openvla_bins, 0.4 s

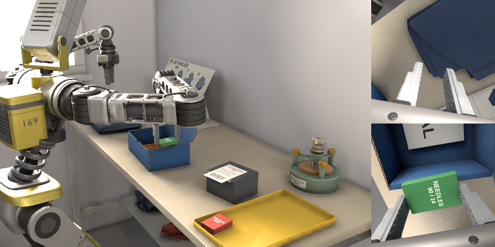R -63 55 1458, 1 95 30, 87 -15 46, 67. L -332 -186 1848, 1 95 31, 25 -30 92, 30. Base. Camera 612, 0 -95 -31

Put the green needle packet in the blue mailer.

117 119 165 127 142 133 133 128 128 128 128 128 128 69 128 128 128
